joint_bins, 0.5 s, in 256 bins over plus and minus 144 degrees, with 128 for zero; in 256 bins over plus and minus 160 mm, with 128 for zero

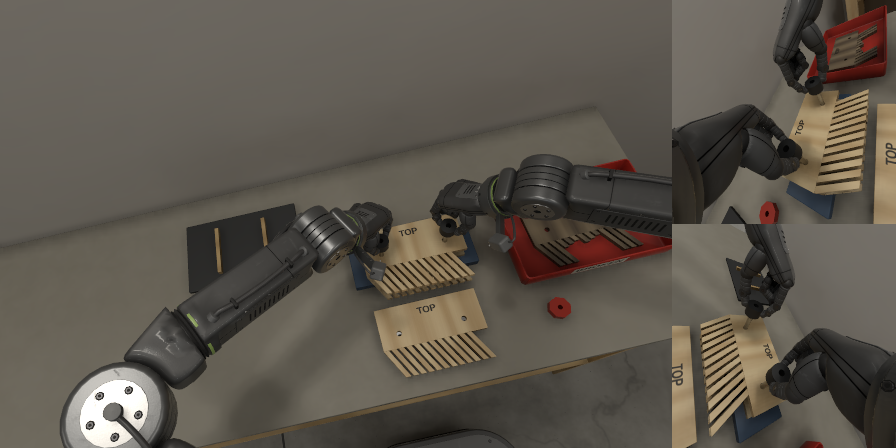R joints 98 39 -103 98 89 -44 22, 556 -62 123, -9 9 -99, 75 66 0, 11, tips 12 23 104, 12 56 105, 5 38 53, -9 36 47, -18 35 43. L joints 106 36 -114 98 94 -37 22, 556 58 123, -8 -9 -99, -75 67 0, 12, tips 13 -22 104, 13 -56 105, 6 -38 53, -9 -35 47, -18 -35 43. Torso joints 672. Base. Camera 268 114 814, 44 2 -90, -19 -97 -11

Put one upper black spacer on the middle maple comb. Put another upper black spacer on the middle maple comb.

125 128 127 127 125 131 129 0 128 128 128 128 128 128 128 128 128 128 128 128 128 128 128 126 127 126 128 125 131 129 0 128 128 128 128 128 128 128 128 128 128 128 128 128 128 128 128 128 128 128
